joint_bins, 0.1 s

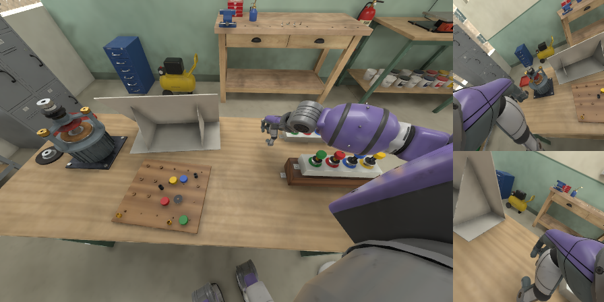R joints 30 72 -25 113 39 -50 60, 467 -347 98, 5 15 -99, 97 -25 1, 26, tips 16 18 107, 16 75 108, 6 43 74, -10 40 66. L joints 81 116 -30 127 106 -69 23, 339 382 429, 0 0 -100, -100 0 0, 96, tips 15 12 123, 21 -106 124, 4 -106 125, -12 -107 122. Torso joints 449. Base. Head -24 53. Camera 146 -30 566, 55 -25 -80, -41 -91 0

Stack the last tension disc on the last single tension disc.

131 120 124 135 122 121 124 69 128 128 128 128 128 128 128 128 128 128 128 128 128 128 128 128 128 128 128 255 128 128 128 128 128 128 128 128 128 128 128 128 128 128 128 128 128 128
